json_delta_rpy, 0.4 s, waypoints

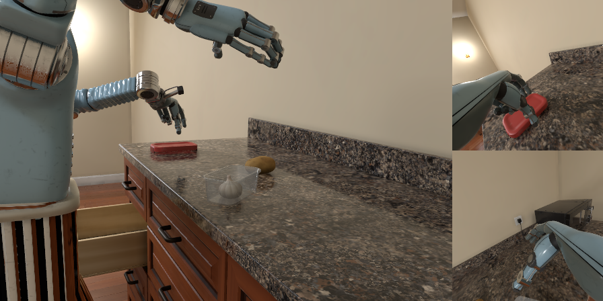R 446 -129 1235, 58 50 -65, 65 -76 -2, 108, tips 16 23 126, 25 155 127, 7 155 127, -11 156 122, -28 156 103. L 497 437 1007, 33 -4 -94, -46 -88 -12, 68, tips 16 -47 128, 25 -131 127, 7 -132 128, -9 -63 71, -20 -61 63. Camera 46 -848 1182, 44 88 -19, 90 -44 3

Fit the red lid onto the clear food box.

{"right": {"position": {"x": 0.3, "y": 0.0, "z": -0.3}}, "left": {"position": {"x": 7.1, "y": 70.1, "z": -12.8}, "rotation": {"roll": -4.7, "pitch": -0.6, "yaw": 26.4}, "grip": 0.64, "thumb": {"thumb_x": -0.5, "thumb_y": 0.8, "thumb_z": 0.0}, "middle": {"middle_x": 0.0, "middle_y": 0.2, "middle_z": 0.0}, "ring": {"ring_x": -0.1, "ring_y": 0.1, "ring_z": -0.1}, "little": {"little_x": 0.7, "little_y": -0.3, "little_z": 0.1}}}
